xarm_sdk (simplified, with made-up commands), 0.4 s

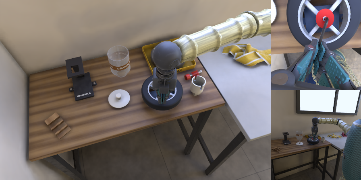R 499 -392 916, 1 0 -100, -96 -28 -1, 4. Camera 395 43 1612, 26 -51 -82, -92 -38 -6
arm.set_servo_cartesian([498.8, -392.1, 915.8, -179.6, -0.3, -73.6])
arm.set_gripper_position(27)

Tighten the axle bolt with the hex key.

arm.set_servo_cartesian([496.0, -392.1, 911.4, -179.7, -3.8, -72.7])
arm.set_gripper_position(0)
